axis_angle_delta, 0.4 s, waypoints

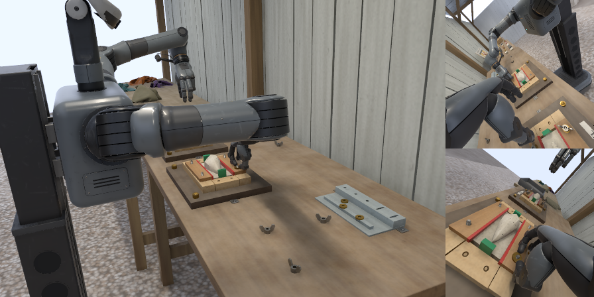R 480 139 58, -8 -1 -100, -3 100 0, 5, tips 17 32 107, 25 62 108, 6 45 65, -13 42 59. L 416 539 242, 1 0 -100, 0 100 0, 71, tips 16 -3 123, 27 -90 125, 6 -90 125, -13 -40 66. Base. Camera 23 -981 542, 32 89 -32, 93 -36 -6

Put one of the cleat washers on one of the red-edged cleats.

right position: 0.0 0.0 0.0; rotation: -0.85 0.50 -0.20 0.1; gripper: 1.0; thumb: 0.0 -0.3 0.0; index: 0.0 0.3 0.0; middle: 0.0 0.0 0.0; ring: 0.0 0.0 0.0
left position: 0.0 0.0 0.0; gripper: 7.1; thumb: 0.0 0.0 0.0; index: 0.0 0.0 0.0; middle: 0.0 0.1 0.0; ring: 0.0 0.0 0.0
base: 0.0 0.0 0.0
